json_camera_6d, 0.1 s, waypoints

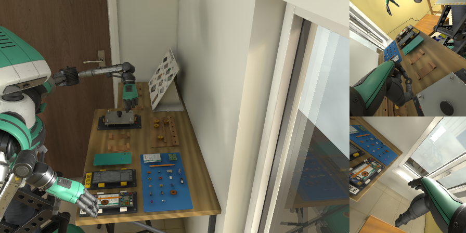R -302 284 984, -2 87 48, 99 -4 13, 96, tips 15 -12 123, 21 106 124, 4 106 125, -13 107 122, -28 104 102. L -243 -29 1677, 0 87 49, -11 -48 87, 9, tips 17 -30 106, 18 -63 108, 6 -45 65, -10 -42 57, -22 -41 53. Base. Camera 1761, 3 -87 -48
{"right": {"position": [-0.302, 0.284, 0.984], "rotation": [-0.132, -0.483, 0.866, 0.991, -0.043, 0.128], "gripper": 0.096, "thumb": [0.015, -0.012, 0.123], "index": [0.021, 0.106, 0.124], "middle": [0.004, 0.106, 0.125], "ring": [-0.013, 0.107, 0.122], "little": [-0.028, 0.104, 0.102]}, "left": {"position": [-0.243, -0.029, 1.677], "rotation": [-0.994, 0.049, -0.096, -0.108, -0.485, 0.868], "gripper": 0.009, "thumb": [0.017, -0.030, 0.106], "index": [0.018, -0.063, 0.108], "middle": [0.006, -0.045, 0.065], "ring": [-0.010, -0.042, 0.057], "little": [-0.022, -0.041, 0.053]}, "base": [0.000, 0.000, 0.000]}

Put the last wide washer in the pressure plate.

{"right": {"position": [-0.302, 0.284, 0.984], "rotation": [-0.132, -0.483, 0.866, 0.991, -0.040, 0.129], "gripper": 0.096, "thumb": [0.015, -0.012, 0.123], "index": [0.021, 0.106, 0.124], "middle": [0.004, 0.106, 0.125], "ring": [-0.013, 0.107, 0.122], "little": [-0.028, 0.104, 0.102]}, "left": {"position": [-0.301, -0.031, 1.684], "rotation": [-0.999, -0.034, 0.037, 0.049, -0.483, 0.874], "gripper": 0.000, "thumb": [0.017, -0.033, 0.104], "index": [0.018, -0.058, 0.106], "middle": [0.006, -0.045, 0.065], "ring": [-0.010, -0.041, 0.057], "little": [-0.021, -0.041, 0.053]}, "base": [0.000, 0.000, 0.000]}
